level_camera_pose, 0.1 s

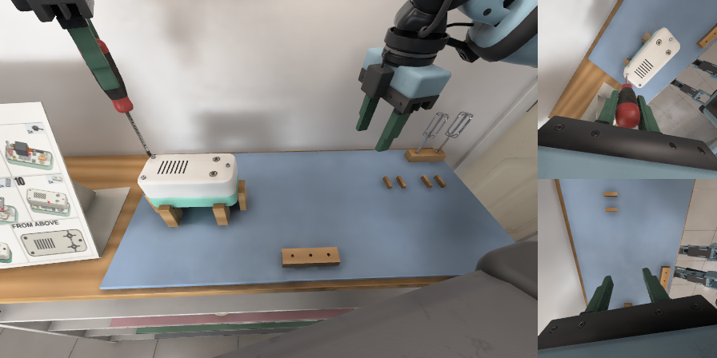R 185 220 307, 0 100 0, 26 0 -97, 52. L -235 123 316, -1 100 0, 48 0 -88, 31. Base. Head -15 48. Camera 429, 0 74 67, 100 0 0
R546555327500600500526500403052 L441531329499600500548500412031 B500500500 E500500

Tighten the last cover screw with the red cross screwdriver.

L441532329500600500500500400018
